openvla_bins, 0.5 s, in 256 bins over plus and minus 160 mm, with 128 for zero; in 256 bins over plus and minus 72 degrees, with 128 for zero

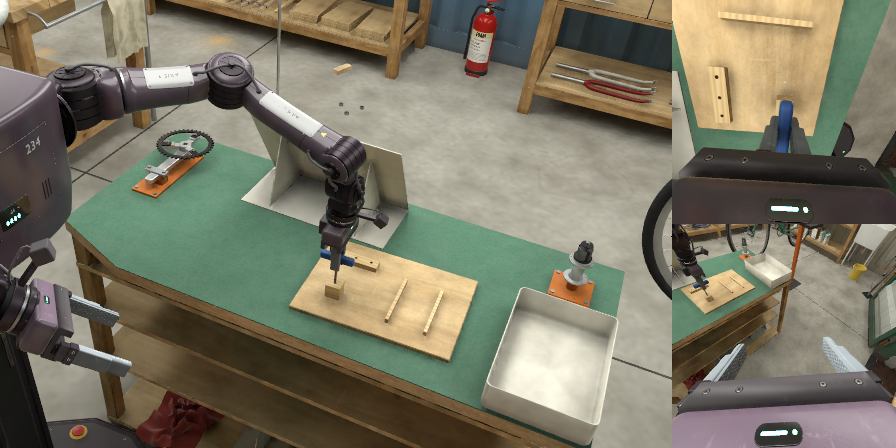R -300 158 959, 74 40 54, 38 41 -82, 110. L 3 86 1596, -7 79 61, -37 55 -75, 15. Base. Camera 1992, 7 -79 -61

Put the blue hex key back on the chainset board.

128 128 128 128 128 128 255 127 136 135 128 128 128 0 128 128 128
